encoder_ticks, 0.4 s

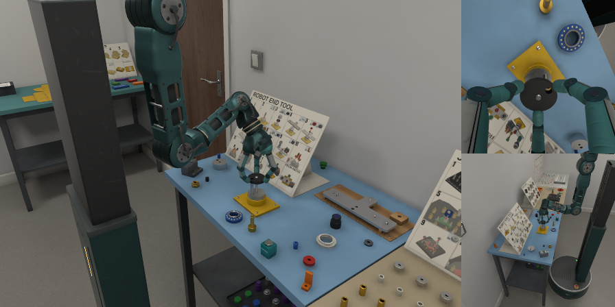R joints -15 -4 114 -40 -99 -109, 369 3 959, 0 0 -100, -40 92 0, 52, tips 0 -32 152, 29 17 152, -31 18 152. Torso joints 844. Base. Camera -245 -792 1529, 49 76 -44, 84 -55 -2
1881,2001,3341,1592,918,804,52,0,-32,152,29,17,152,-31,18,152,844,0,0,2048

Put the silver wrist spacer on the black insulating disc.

1881,1997,3320,1594,939,821,37,-1,-16,147,11,9,145,-12,3,144,844,0,0,2048
